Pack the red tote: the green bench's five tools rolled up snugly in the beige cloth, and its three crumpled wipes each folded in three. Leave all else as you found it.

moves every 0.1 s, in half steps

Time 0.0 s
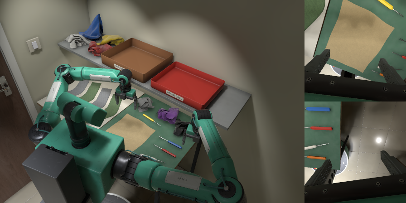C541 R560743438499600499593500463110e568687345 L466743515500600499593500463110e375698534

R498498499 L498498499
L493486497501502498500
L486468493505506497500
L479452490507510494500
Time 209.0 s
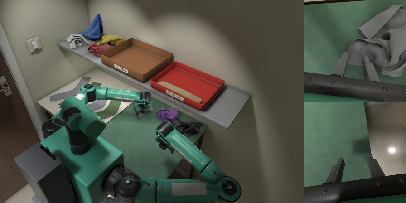C541 R527763449515597521579501439050e580724369 L484797553479594527580500560033e402740542

hold
L498506500500500500495
hold
hold
hold
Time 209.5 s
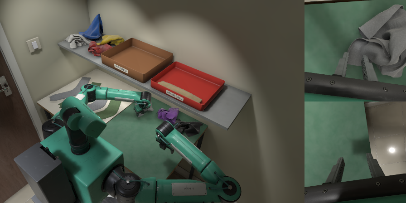C541 R527763449515597521579501439050e580724369 L484797553479594527580500560029e402740542

L500506500500500500494
hold
L498506499500500498494
hold
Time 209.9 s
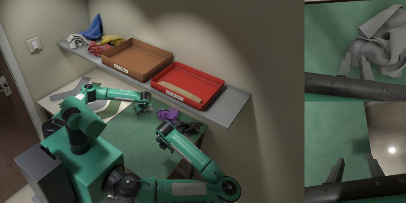C541 R527763449515597521579501439050e580724369 L484797553479594527580500560020e402740542

L498506500500500500494
hold
L498506500500500500495
hold
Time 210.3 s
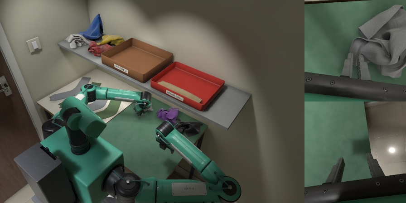C541 R527763449515597521579501439050e580724369 L484797553479594527580500560011e402740542

L498506499500500500496
hold
hold
hold
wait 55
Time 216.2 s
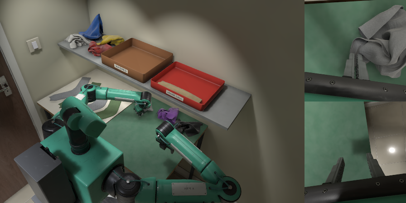C541 R527763449515597521579501439050e580724369 L484797553479594527580500560005e402740542

L491496488500510500500
L482488475500518500500
L479480470500520498495
L478476466500522498500
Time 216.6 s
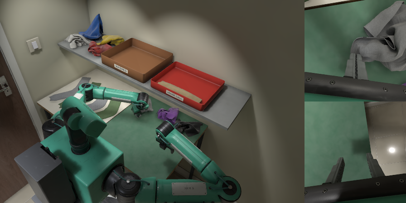C541 R527763449515597521579501439050e580724369 L481794548483594530587500550002e398739543

L479478462498524500500
L480482458498524500500
L480486449498524500500
L478488441496526501500
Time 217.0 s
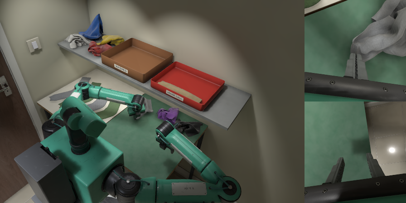C541 R527763449515597521579501439050e580724368 L476790537489594531594500533002e393737544

L474488434496528499500
L473488430496528499500
L472490426494528499500
L472492426494530501500
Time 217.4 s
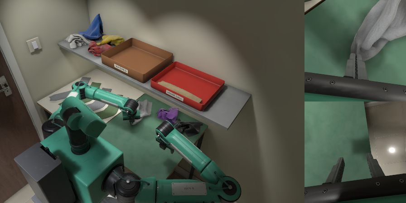C541 R527763449515597521579501439050e580724368 L471788522496596529599500511002e388736544

L473490428494532501500
L474486434494532499500
L478482443494530499500
L485476452494528501500
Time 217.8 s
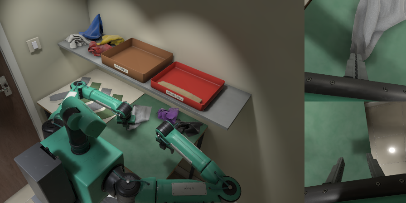C541 R527763449515597521579501439050e580724369 L466785508503597525599500487002e386736545

L490460459496524501500
L495444460496520501500e513464501
L497430462494520501500e515434503
L500420463495520503500e515430501
